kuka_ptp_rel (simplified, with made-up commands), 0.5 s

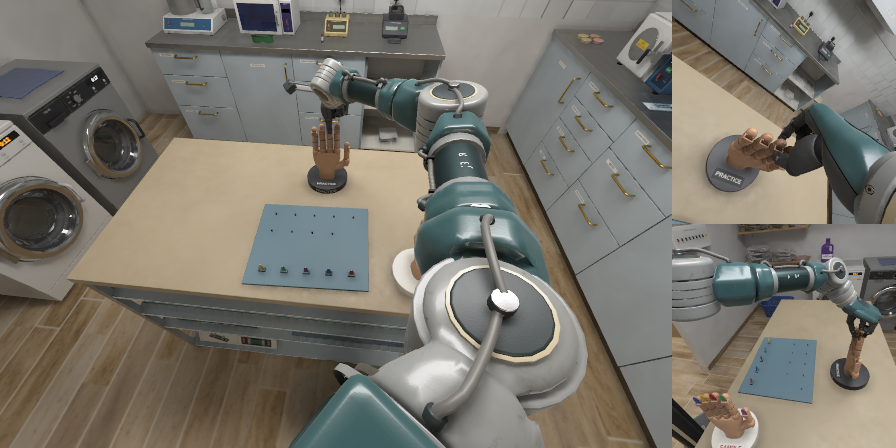R joints 82 62 -92 56 58 -56 61, 627 -596 228, 2 -4 -100, 60 -80 4, 7, tips 15 30 124, 18 60 126, 7 45 63, -11 43 56, -22 42 51. Torso joints 884. Base. Camera 104 -60 717, 41 -44 -80, -73 -68 0

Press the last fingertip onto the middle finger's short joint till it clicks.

PTP_REL {A1 -0.01, A2 0.16, A3 -0.04, A4 0.35, A5 -0.15, A6 -0.03, A7 0.25}
GRIP(18.0)
SET_thumb({thumb_x -0.7, thumb_y -11.4, thumb_z 0.8})
SET_index({index_x -2.6, index_y 13.7, index_z 0.9})
SET_middle({middle_x 0.0, middle_y 0.0, middle_z 2.1})
SET_ring({ring_x -0.2, ring_y -0.9, ring_z 1.5})
SET_little({little_x -0.5, little_y -0.5, little_z 2.0})
